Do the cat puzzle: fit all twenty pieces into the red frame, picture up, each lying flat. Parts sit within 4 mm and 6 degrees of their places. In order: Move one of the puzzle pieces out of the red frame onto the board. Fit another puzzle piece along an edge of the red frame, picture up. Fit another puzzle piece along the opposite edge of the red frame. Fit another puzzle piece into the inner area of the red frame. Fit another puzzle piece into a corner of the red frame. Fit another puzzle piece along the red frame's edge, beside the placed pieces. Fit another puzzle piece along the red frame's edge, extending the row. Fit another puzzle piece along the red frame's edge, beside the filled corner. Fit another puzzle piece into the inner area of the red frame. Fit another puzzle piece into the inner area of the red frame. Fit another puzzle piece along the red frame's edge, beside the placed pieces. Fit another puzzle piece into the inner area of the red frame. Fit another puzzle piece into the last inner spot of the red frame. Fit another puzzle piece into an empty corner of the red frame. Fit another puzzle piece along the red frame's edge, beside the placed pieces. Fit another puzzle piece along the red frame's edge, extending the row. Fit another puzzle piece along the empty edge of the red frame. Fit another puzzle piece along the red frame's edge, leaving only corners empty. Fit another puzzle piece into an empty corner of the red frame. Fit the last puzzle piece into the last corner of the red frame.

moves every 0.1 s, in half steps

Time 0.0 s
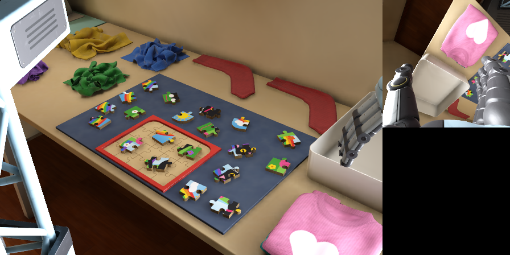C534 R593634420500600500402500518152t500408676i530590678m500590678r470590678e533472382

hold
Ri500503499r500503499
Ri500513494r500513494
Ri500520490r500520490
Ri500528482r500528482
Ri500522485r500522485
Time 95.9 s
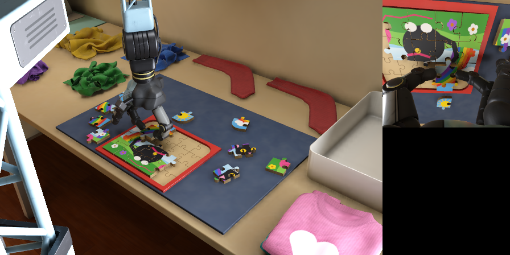C534 R462682511498600501426498567040t500467658i530615664m500530661r470615665e459496506

R498500500500500500500
hold
hold
hold
R500504500
R498508500
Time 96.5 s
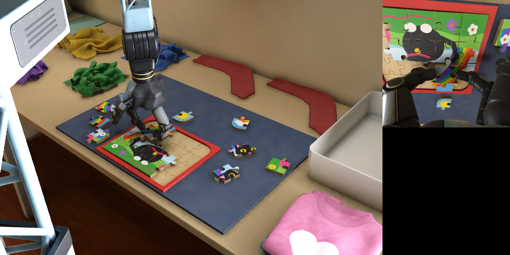C534 R461682511498600501426498567040t500467658i530615664m500530661r470615665e459497506

R498510500
R500508500
R502508500
R502508500m500498499
R500508500t500501500m500499500
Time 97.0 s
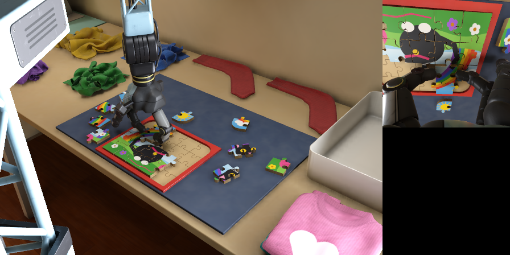C534 R461684511498600501426498567040t500467658i530615664m500530661r470615665e459499506

R499506498t500499500m500501500
R499504498
Rt500498500m500502500
Rt500497500i500504497m500504500r500504497
Ri500507495r500507495
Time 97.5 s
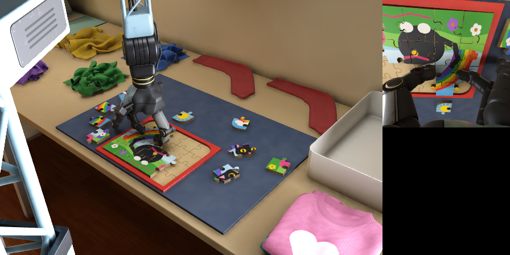C534 R461685511498600501426498567044t500465658i530616664m500532661r470615664e459500507

Ri500508494m500502499r500508494
hold
R500498500i500502498r500503498
R500492500i500501499
R500486500i500501499r500501499
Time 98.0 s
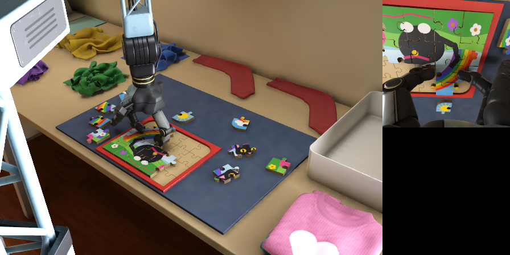C534 R461685511498600501426498567047t500464658i530622659m500534660r470624658e459500507

R504478499500502500500i500503497
R513474497500506500500
R531474493500510500500r500502498
R549480485500514500500i500504497
R571486478500522500500
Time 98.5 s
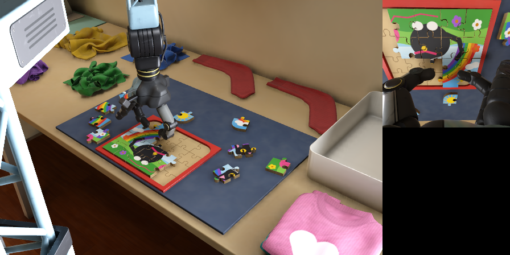C534 R467679510499600502430498571047t500464658i530623659m500534660r470623659e464494503

R588490476500528500500i500502498
R599494473500532500500
R606498470500532500500
R607500468500532500500
R606500470500534500500
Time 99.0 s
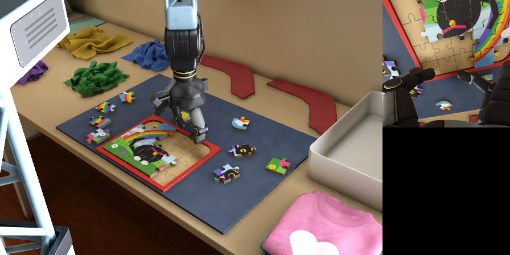C534 R492677503499600502452498588047t500464658i530625657m500534660r470623659e488493490

R606500470500534500500
R606500470500532500500
R597504472500530500500
R586510476500528500500
R566514483500522500500
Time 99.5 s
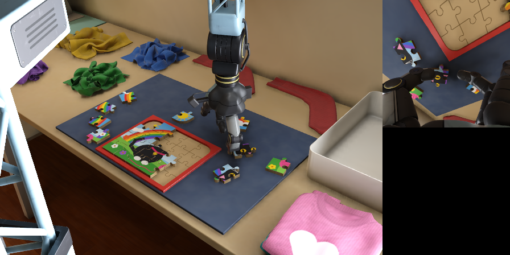C534 R518678496499600501479498598047t500464658i530625657m500534660r470623659e508496473

R546514489500514500500
R524510494
R509504496500502498500
hold
hold
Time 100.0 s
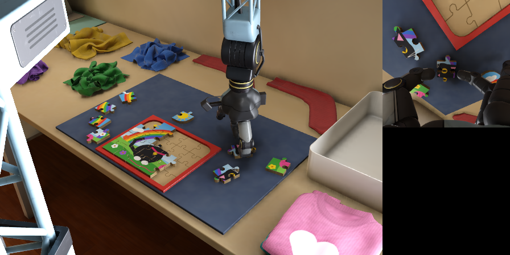C534 R525681494500600502486498599047t500464658i530625657m500534660r470623659e512499470

hold
R500500500
hold
hold
R500510500500502500500
R501518502
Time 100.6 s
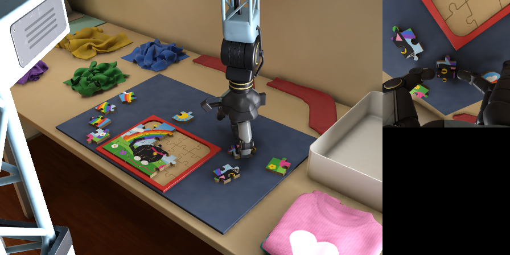C534 R525682494500600502487498599047t500464658i530625657m500534660r470623659e511499470

R501524502
R500522500t500501500m500499500r500502498
R499516498t500504500m500495500
R500508500
Rm500495500
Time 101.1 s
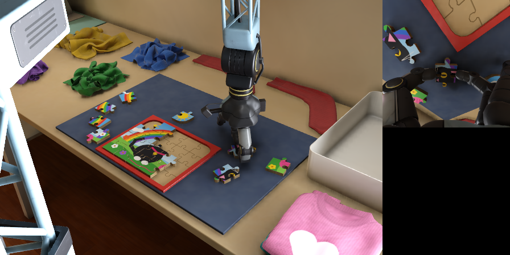C534 R525686494500600502487498599041t500466658i530625657m500530660r470622660e512504471

Rt500504500m500496500
Rt500502499i500499501m500498499r500502498
Ri500496504r500500499
Ri500494505r500499501
R500496500i500495504
R498488500r500499500
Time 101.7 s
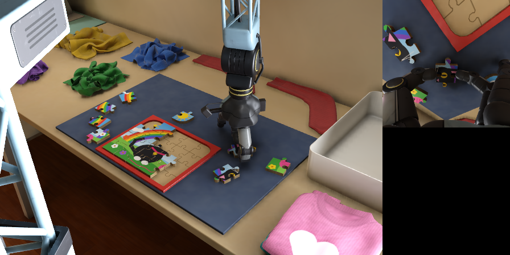C534 R525685494500600502487498599041t500467658i530619662m500531660r470620661e512504471

R494476501500502500500i500496503
R487466503500506500500
R471466507500514500500r500497502
R452472511500524500500
R426482515500534500500
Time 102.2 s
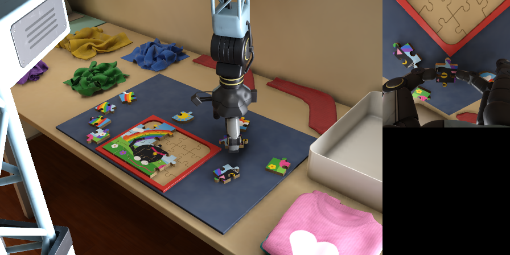C534 R518678496500600502500498600041t500467658i530616664m500531660r470616663e507496474

R409488519500542500500
R396494522500546500500
R393498525498550500500
R389500524498550501500
R391502525500550502500
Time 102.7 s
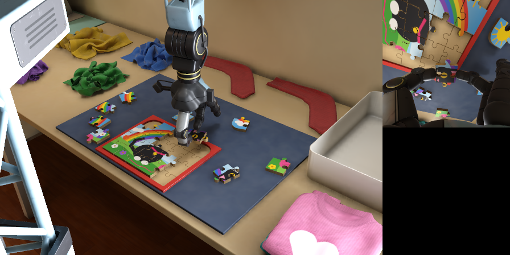C534 R490677502501600501542499591041t500467658i530616664m500531660r470616664e487493491

R398508521500546500500
R411514518500540500500
R431518514500530500500
R454518511500520500500
R476514506500510500500
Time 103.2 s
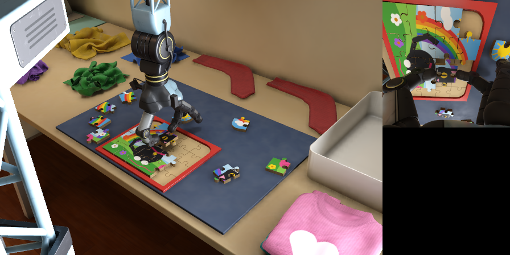C534 R472681505501600501567498575041t500467658i530616664m500531660r470616664e471496501

R489508502
hold
hold
R500498500500502500500
hold
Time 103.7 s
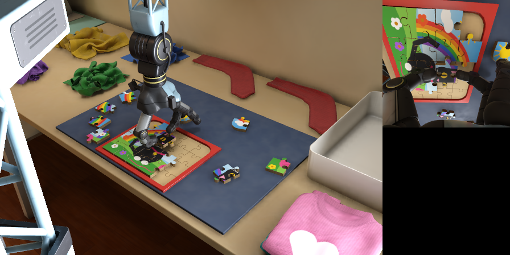C534 R471682505501600501568498574041t500467658i530616664m500531660r470616664e470497502

R500500500
hold
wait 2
R500504502500498500500
R500508502498496500500
R500510502
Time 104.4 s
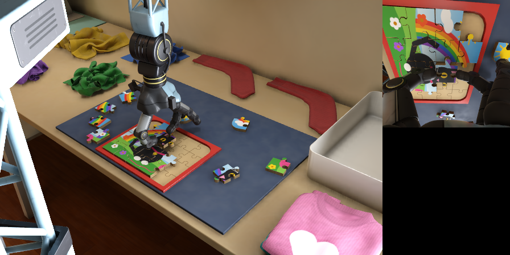C534 R471683506501600500567499574041t500467658i530616664m500531660r470616664e469497502

R500510500
R502508499
R502508499t500501500
R500508500m500499500
Rt500499500m500501500
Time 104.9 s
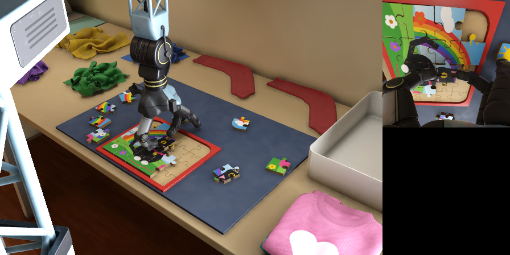C534 R471685506502600500566499575041t500467658i530616664m500531660r470616664e469500503

R500504500
Rt500498500m500502500
Rt500498500m500502500
R500500500t500497500m500502500
hold
Rm500501500
R500500500
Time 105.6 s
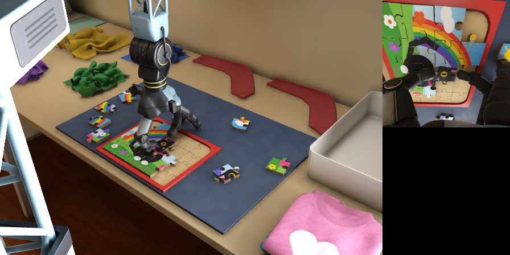C534 R471685506502600500566498575047t500464658i530616664m500534660r470616664e469500503

R500494500
R500486500
R503476497500504500500i500501500r500501499
R508470492500510500500i500505496r500505496
R521472482500524500500i500506495r500507495
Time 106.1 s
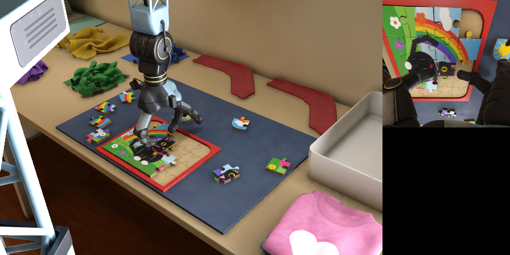C534 R472680505502600500570498571047t500463658i530618662m500534660r470618662e469496502

R531480473500540500500i500506495r500507495
R545486459500558500500i500505496r500504497
R557490450502572500500r500502498
R566494442502582500500i500501499
R569500438500586500500
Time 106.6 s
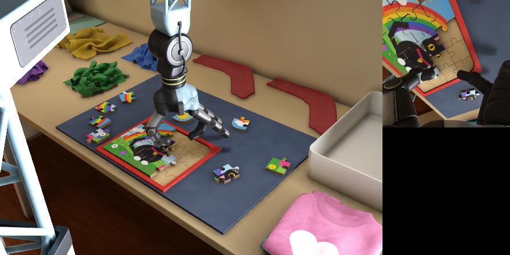C534 R486677493502600500598498518047t500463658i530624658m500534660r470624657e485492492

R569500438500588500500
R569500438500588500500i500502498
R571500437500588500500
R569502438500586500500
R563506443500580498500i500503497
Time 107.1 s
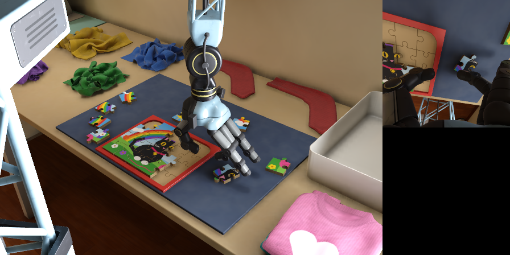C534 R504678477501600498582498442047t500463658i530622659m500534660r470625657e506493475

R555510450500570498500
R542514461500554500500
R529514474500536500500
R515510487500520498500
R507504496i500504496
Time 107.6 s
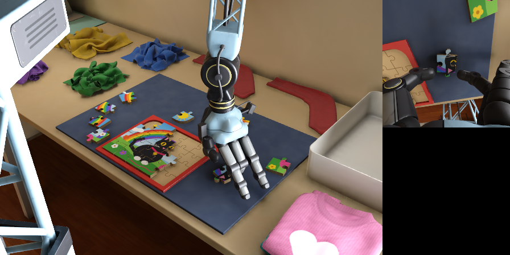C534 R513681469501600498555498416047t500463658i530622659m500534660r470625657e516496464

hold
R500500500
R498500500500500500500
hold
hold
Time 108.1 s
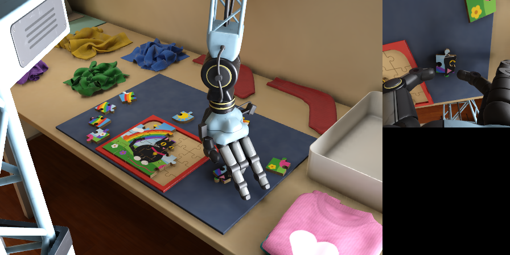C534 R513681469501600498555498416047t500463658i530622659m500534660r470625657e516496463

hold
R498510500
R498520500
R498524500
R500520500t500501500i500502498m500498500
R500514500t500504500m500495500
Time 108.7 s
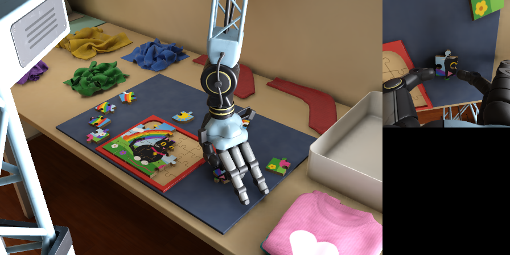C534 R512685469501600498555498416047t500463658i530622659m500534660r470625657e517500463

R500510500m500495500
Ri500503497m500495500
Rt500504500m500496500
Rt500503499i500503497m500497499r500499501
Ri500501499r500495505
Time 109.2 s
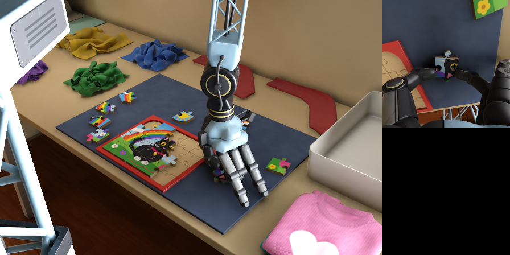C534 R512686469501600498555498416040t500466658i530620661m500530661r470625657e518501463

Ri500499500r500493506
R500494500i500499500r500493506
R500486500r500496503
R498474501500496500500i500502498r500497502
R495468503500490500500
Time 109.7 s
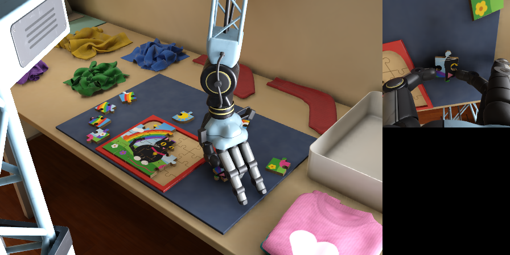C534 R512683469502600498556498417040t500466658i530614666m500530660r470617664e517499463

R492468508500474500500r500497502
R486474513500458502500
R481482520498438501500
R476488523498422500500
R473494526500410500500
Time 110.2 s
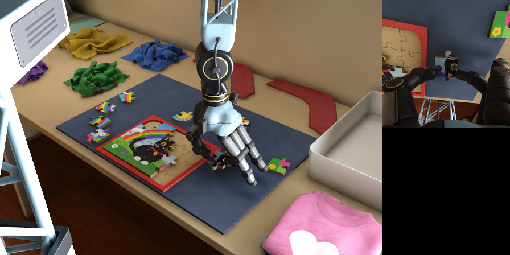C534 R508677473502600499586498449040t500466658i530613667m500530660r470614665e510492470

R471498528500406500500
R471500528500404500500
R470500530500404500500
R471500528500406500500
R471500528500406500500
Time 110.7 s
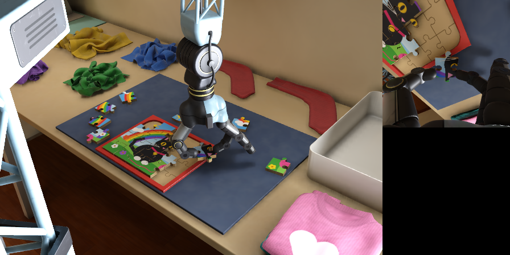C534 R501677480502600501594498533040t500466658i530613667m500530660r470614665e501492479

R471500528500406500500
R470500530500406500500
R472500530500406500500
R473500528500404500500
R473500528500404500500
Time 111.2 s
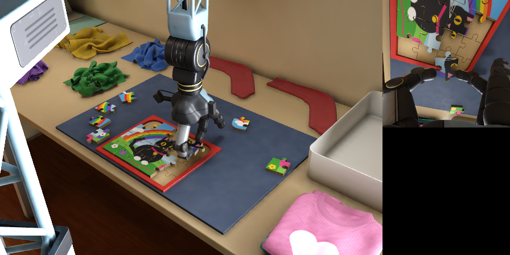C534 R493677488501600503535497594040t500466658i530613667m500530660r470614665e492492487

R471498528500406500500
R470498530500406500500
R470500530500406500500
R473508526498414500500
R478514521498424500500
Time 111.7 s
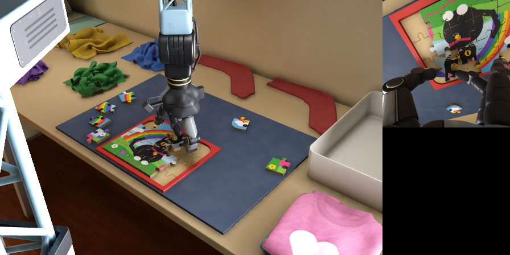C534 R486678495499600502453498588040t500466658i530613667m500530660r470614665e483493494

R483518519500442500500
R488518514500460500500
R492514506500478500500
R497508503500490500500
hold
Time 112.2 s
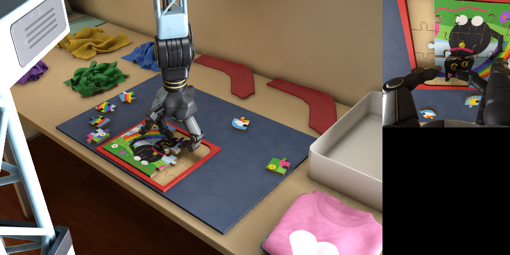C534 R483682498498600501426498567040t500466658i530613667m500530660r470614665e479497497

hold
hold
hold
hold
R502504499
R504508499502498500500
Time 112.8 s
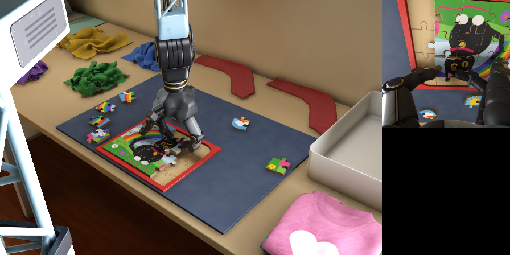C534 R483682498498600501426498567040t500466658i530613667m500530660r470614665e479497497

R504510499
R502510499
R500508500
R498508500t500502500i500504497m500497499
R500506500t500501500i500502499m500499500
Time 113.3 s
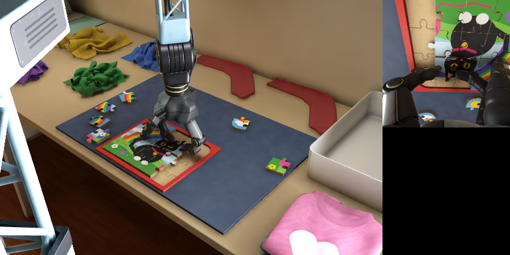C534 R483685498498600502425497567040t500466658i530613667m500530660r470614665e480499497

R500506500t500499500i500501500m500501500
hold
Rt500498500i500498501m500502500
Rt500498500i500499501m500502500
Rt500497500m500503500
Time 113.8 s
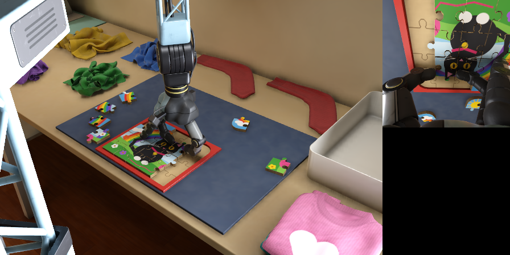C534 R483685498497600502426497567044t500465658i530612667m500532661r470614665e480500497

hold
hold
R500494500
R500486500
R501478504i500501499r500501500
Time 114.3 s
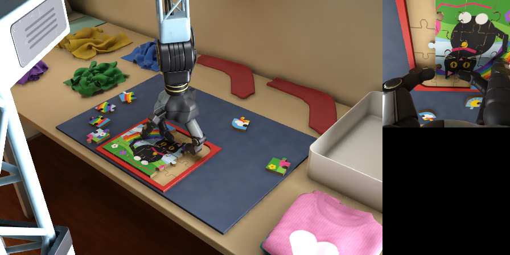C534 R484683498498600502425497567048t500463658i530612667m500534661r470614665e480499496

R501472513i500507495r500505496
R503472530i500510492r500507494
R503478548498502500500t500501500
R505486571500504500500i500509493r500504497
R509490591500504500500
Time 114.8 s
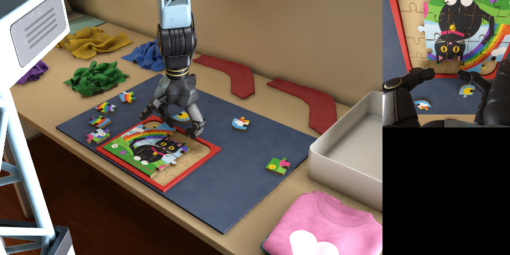C534 R484678510498600502427497568047t500463658i530621660m500534661r470617664e482494494

R510494601500504500500i500504496
R509498605500504500500r500505496
R509506599r500505495
R506512586500502500500
R507514565502504500500r500505496
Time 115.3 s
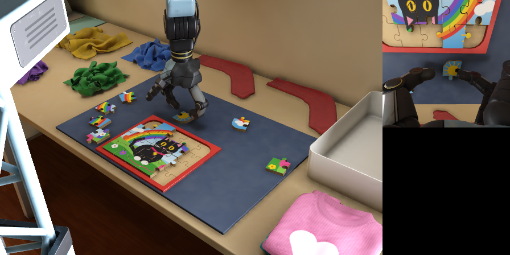C534 R487679535498600501429498570047t500464658i530625657m500534661r470620661e487500492

R503514546r500503497
R502510525
R500506510r500505496
Rr500503497
hold
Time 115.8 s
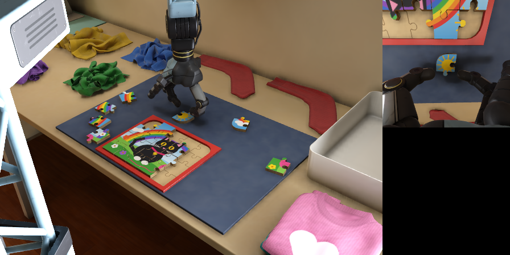C534 R487681540498600502429497571047t500464658i530625657m500534661r470621661e488505493

Rr500505496
Rr500503497
hold
Rr500505496
R500502500r500505496
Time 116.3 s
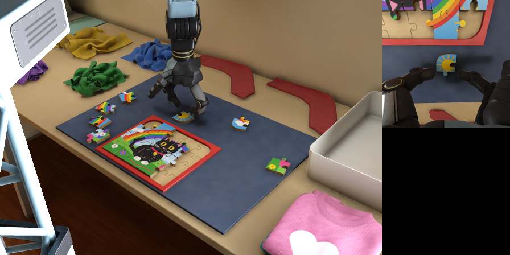C534 R487681540498600502429497571047t500464658i530625657m500534661r470620661e488505493

R502510500
R502518500500502500500r500503497
R500522500
R500522500m500499499
R500516498t500504499m500496499
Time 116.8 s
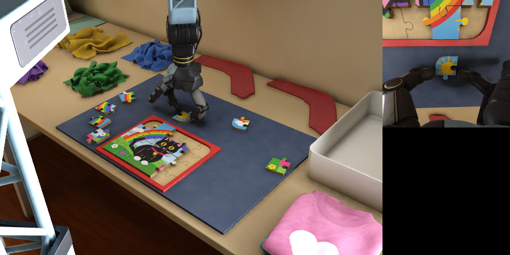C534 R487685540498600502430497571047t500464658i530625657m500534661r470624657e488509493

R500508498
R500504500m500495500
Rt500504500m500495500
R500500500t500502500m500499500
Ri500496504m500498499r500496504
Ri500494505r500493506
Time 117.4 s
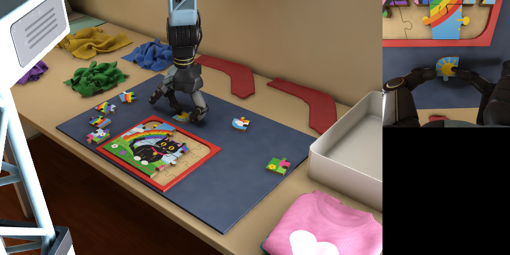C534 R487686540498600502430497571040t500467658i530624657m500531660r470624657e488510493

R500494500t500502499i500493506r500493506
R500486500r500496503
R498474500500504500500i500495504r500496503
R497466497500512500500
R493468496500528500500i500496503r500496503
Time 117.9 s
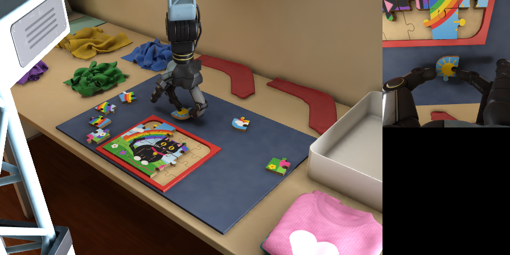C534 R487681540498600502432497574041t500467658i530616664m500531660r470616664e487505493

R487474495498544500500
R479482493498562500500
R474488489500578500500
R470494489500590500500
R468498486500594500500
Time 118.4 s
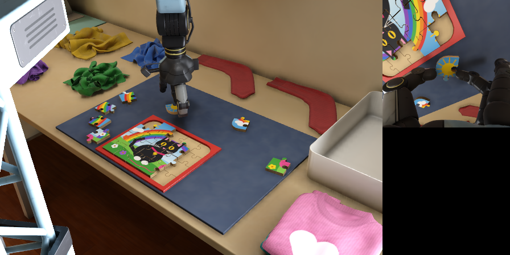C534 R482677537499600503486497599041t500467658i530614666m500531660r470614666e476498499

R468500486500596500500
R470500487500596500500
R470500487500596500500
R470500487500596500500
R468500488498596500500
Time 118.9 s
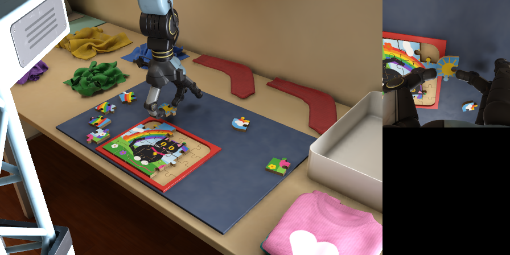C534 R474677534501600502567498574041t500467658i530614666m500531660r470614666e461496505

R468500486498596500500
R468500488500596498500
R470500487500598498500
R470500487500598500500
R470500489500594500500
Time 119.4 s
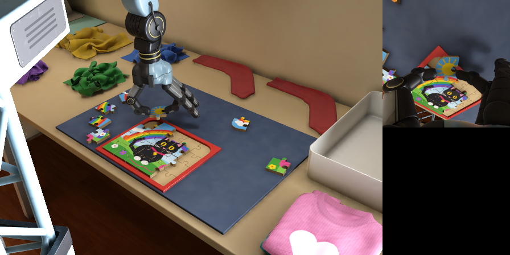C534 R466677530502600500600498494041t500467658i530614666m500531660r470614666e448495509

R474506489500588500500
R476514490500578500500
R480520491500560500500
R487520493500540500500
R493512496500522500500
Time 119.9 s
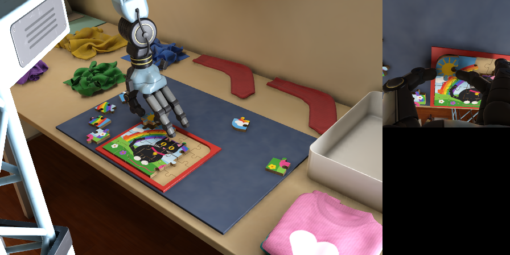C534 R460681528502600498577498436041t500467658i530614666m500531660r470614666e440499512

R498506500
R500502500500502500500
hold
hold
hold
hold
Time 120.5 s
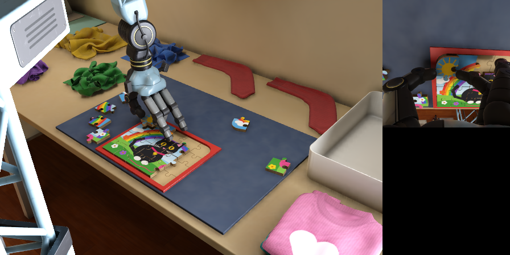C534 R460682528502600498574497433041t500467658i530614666m500531660r470614666e440500512

R500504502502500500500
R500506502
R500508500502500500500
R500508500
R500508500
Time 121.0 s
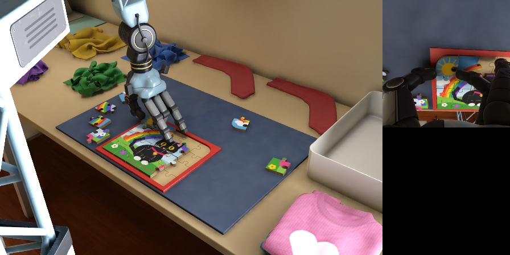C534 R460684528501600499574498433041t500467658i530614666m500531660r470614666e442501511

R500508500m500498499
R500508500t500501500m500499500
R500506500t500499500m500501500
hold
Rt500498500m500502500
